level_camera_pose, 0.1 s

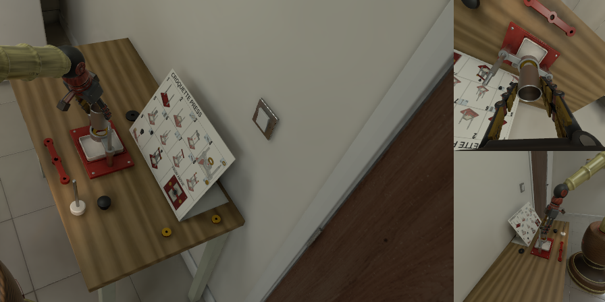R -213 963 911, 17 93 33, -89 0 46, 52. Base. Camera 1944, 16 75 64, 98 -20 0
R447741478517593533411500546052 B500500500

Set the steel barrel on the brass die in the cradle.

R447743478517593534411500546043
